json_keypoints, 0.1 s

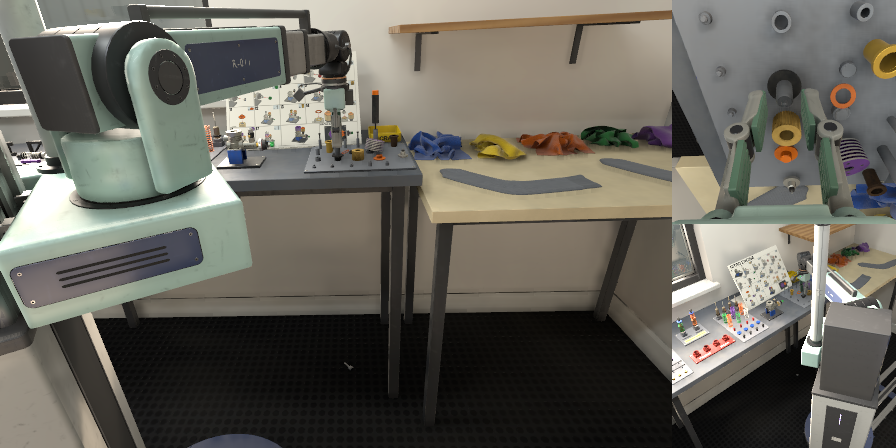R 524 379 912, 0 0 -100, 49 87 0, 28. Base. Camera 68 -543 1161, 39 81 -44, 89 -45 -5
{"arm": {"points": [523.4, 379.0, 1031.7, 512.2, 357.7, 911.7, 535.7, 400.1, 911.7]}, "base": [0.0, 0.0, 0.000]}

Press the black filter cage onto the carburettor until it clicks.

{"arm": {"points": [523.4, 378.9, 1009.7, 512.2, 357.7, 889.7, 535.7, 400.1, 889.7]}}
